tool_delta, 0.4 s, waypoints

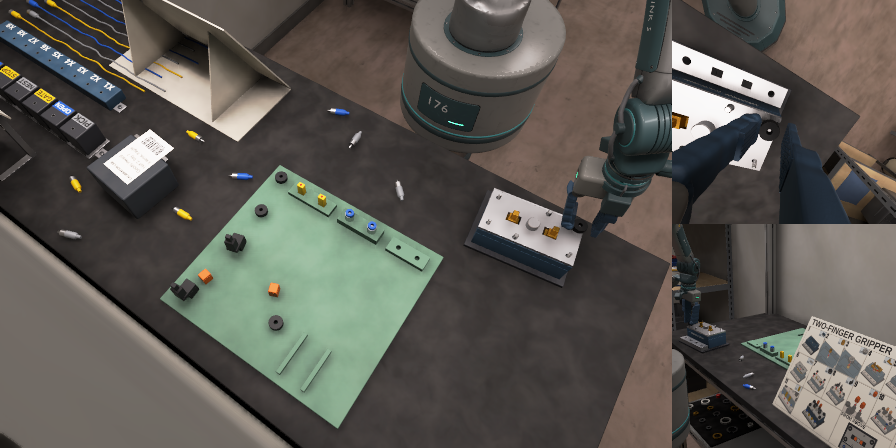R 438 715 394, 12 99 -5, 92 -13 -37, 30. Base. Camera 810, -1 87 49, 100 1 0

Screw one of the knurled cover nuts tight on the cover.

R513493500499515394501
